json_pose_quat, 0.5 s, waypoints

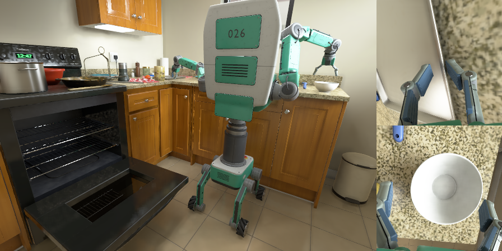R 493 -441 1035, 34 0 -94, 0 -100 0, 116. L 420 924 939, 24 46 -86, 3 -88 -46, 24. Base. Camera -1264 -452 1105, 78 54 -32, 58 -82 2
{"right": {"position": [0.493, -0.441, 1.035], "rotation": [0.000, -0.985, 0.000, -0.173], "gripper": 0.116}, "left": {"position": [0.420, 0.924, 0.939], "rotation": [0.239, -0.963, 0.015, -0.120], "gripper": 0.024}, "base": [0.000, 0.000, 0.000]}

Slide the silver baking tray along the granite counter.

{"right": {"position": [0.492, -0.441, 1.035], "rotation": [0.002, -0.985, 0.000, -0.175]}, "left": {"position": [0.420, 0.924, 0.937], "rotation": [0.240, -0.963, 0.019, -0.122], "gripper": 0.000}}
